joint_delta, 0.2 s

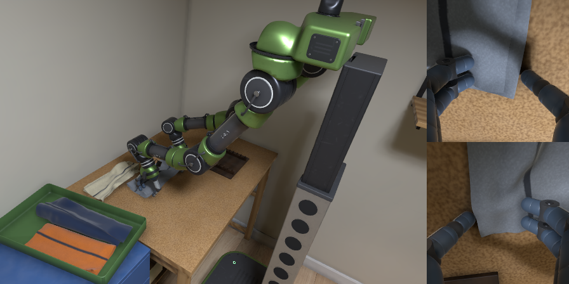R joints -19 34 38 10 -106 16, 557 -46 19, 8 0 -100, 100 4 8, 51, tips 0 -34 146, 12 34 146, -12 33 146. L joints -4 24 55 4 -114 7, 546 183 20, 8 0 -100, -100 -4 -8, 51, tips 0 35 145, 12 -34 146, -12 -34 146. Torso joints 738. Base. Camera -143 932 939, 39 -76 -52, -84 -52 13

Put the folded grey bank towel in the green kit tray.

R502509478500509495501t500500500i500500500m500500500 L501507484500502498501t500500500i500499500m500499500 B500500500
